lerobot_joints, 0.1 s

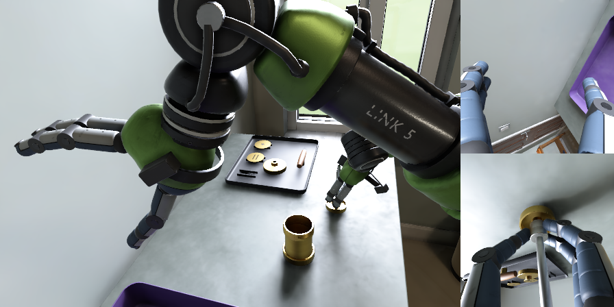R joints -23 0 74 -38 -92 -31, 455 -166 33, 33 -10 -94, 39 92 4, 14, tips 0 -16 144, 12 16 146, -12 14 146. L joints 11 17 109 0 -103 0, 682 342 410, 87 18 -46, -45 -9 -89, 126, tips 0 75 145, 12 -74 147, -12 -74 147. Torso joints 810. Base. Camera 429 525 598, 37 -78 -51, -93 -36 -12
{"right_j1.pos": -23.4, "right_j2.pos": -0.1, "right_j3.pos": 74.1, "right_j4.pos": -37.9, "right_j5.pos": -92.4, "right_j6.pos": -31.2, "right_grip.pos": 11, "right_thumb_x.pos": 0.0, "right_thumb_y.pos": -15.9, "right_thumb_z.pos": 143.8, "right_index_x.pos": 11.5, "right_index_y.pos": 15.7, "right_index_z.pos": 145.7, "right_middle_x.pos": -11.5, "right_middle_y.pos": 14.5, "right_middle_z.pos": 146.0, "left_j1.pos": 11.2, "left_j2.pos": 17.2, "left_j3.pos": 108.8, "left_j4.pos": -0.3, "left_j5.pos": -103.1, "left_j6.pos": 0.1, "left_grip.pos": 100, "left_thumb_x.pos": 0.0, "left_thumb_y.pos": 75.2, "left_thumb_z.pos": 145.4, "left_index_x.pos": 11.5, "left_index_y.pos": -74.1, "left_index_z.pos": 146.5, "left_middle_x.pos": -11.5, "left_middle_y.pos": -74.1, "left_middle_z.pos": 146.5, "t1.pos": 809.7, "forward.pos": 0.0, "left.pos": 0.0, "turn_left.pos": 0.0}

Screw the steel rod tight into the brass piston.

{"right_j1.pos": -21.3, "right_j2.pos": 11.1, "right_j3.pos": 60.3, "right_j4.pos": -21.0, "right_j5.pos": -107.8, "right_j6.pos": -0.1, "right_grip.pos": 0, "right_thumb_x.pos": 0.0, "right_thumb_y.pos": 0.8, "right_thumb_z.pos": 136.8, "right_index_x.pos": 11.5, "right_index_y.pos": 1.6, "right_index_z.pos": 140.7, "right_middle_x.pos": -11.5, "right_middle_y.pos": 0.1, "right_middle_z.pos": 140.5, "left_j1.pos": 11.3, "left_j2.pos": 17.2, "left_j3.pos": 108.9, "left_j4.pos": -0.3, "left_j5.pos": -103.1, "left_j6.pos": 0.1, "left_grip.pos": 100, "left_thumb_x.pos": 0.0, "left_thumb_y.pos": 75.2, "left_thumb_z.pos": 145.4, "left_index_x.pos": 11.5, "left_index_y.pos": -74.1, "left_index_z.pos": 146.5, "left_middle_x.pos": -11.5, "left_middle_y.pos": -74.1, "left_middle_z.pos": 146.5, "t1.pos": 809.5, "forward.pos": 0.3, "left.pos": 0.1, "turn_left.pos": 0.0}
